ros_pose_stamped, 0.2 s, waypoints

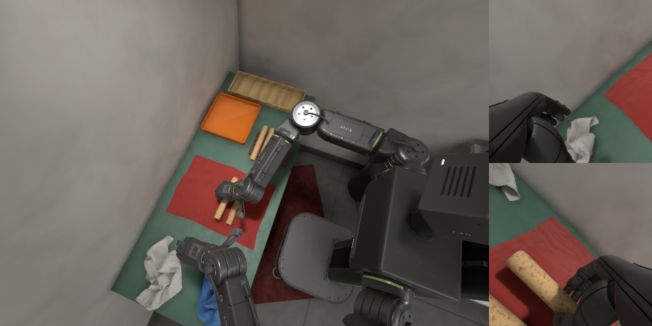R 547 13 853, 0 0 -100, 100 2 0, 20, tips 13 22 104, 18 55 105, 3 55 105, -10 54 102, -23 52 92. L 522 217 1051, 1 1 -100, -100 0 -1, 81, tips 13 10 103, 18 -89 104, 3 -90 105, -11 -90 102, -24 -88 86. Base. Camera 383 213 1783, 15 -36 -92, -93 -36 -1
right_pose: {position: {x: 0.5466, y: 0.0128, z: 0.8526}, orientation: {x: -0.700, y: -0.714, z: 0.000, w: 0.003}}
right_gripper: {position: 0.0205}
right_thumb: {thumb_x: 0.0130, thumb_y: 0.0222, thumb_z: 0.1044}
right_index: {index_x: 0.0181, index_y: 0.0551, index_z: 0.1053}
right_middle: {middle_x: 0.0032, middle_y: 0.0553, middle_z: 0.1047}
right_ring: {ring_x: -0.0103, ring_y: 0.0538, ring_z: 0.1020}
right_little: {little_x: -0.0232, little_y: 0.0517, little_z: 0.0918}
left_pose: {position: {x: 0.5221, y: 0.2168, z: 1.0512}, orientation: {x: -0.708, y: 0.706, z: 0.000, w: 0.006}}
left_gripper: {position: 0.0806}
left_thumb: {thumb_x: 0.0126, thumb_y: 0.0104, thumb_z: 0.1033}
left_index: {index_x: 0.0177, index_y: -0.0890, index_z: 0.1043}
left_middle: {middle_x: 0.0033, middle_y: -0.0895, middle_z: 0.1052}
left_ring: {ring_x: -0.0106, ring_y: -0.0901, ring_z: 0.1021}
left_little: {little_x: -0.0237, little_y: -0.0879, little_z: 0.0857}
base: {forward: 0.0000, left: 0.0000, turn_left: 0.000}

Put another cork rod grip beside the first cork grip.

right_pose: {position: {x: 0.5463, y: 0.0126, z: 0.8396}, orientation: {x: -0.700, y: -0.714, z: -0.002, w: 0.003}}
right_gripper: {position: 0.0053}
right_thumb: {thumb_x: 0.0132, thumb_y: 0.0344, thumb_z: 0.1014}
right_index: {index_x: 0.0174, index_y: 0.0485, index_z: 0.1035}
right_middle: {middle_x: 0.0033, middle_y: 0.0537, middle_z: 0.1044}
right_ring: {ring_x: -0.0106, ring_y: 0.0514, ring_z: 0.1019}
left_pose: {position: {x: 0.5221, y: 0.2166, z: 1.0512}, orientation: {x: -0.708, y: 0.706, z: 0.000, w: 0.006}}
base: {forward: 0.0001, left: -0.0002, turn_left: 0.000}
